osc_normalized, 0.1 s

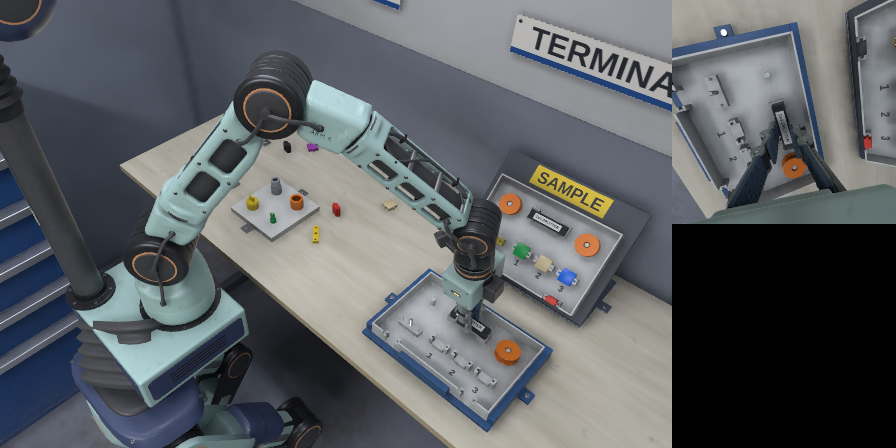R 398 -397 46, 20 0 -98, 98 1 20, 19. Base. Camera -221 -679 905, 50 52 -69, 71 -71 -1

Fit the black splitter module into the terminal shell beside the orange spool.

[0.010, -0.004, -0.007, 0.004, 0.077, 0.001, 1.00, 0.000, 0.000, 0.000]
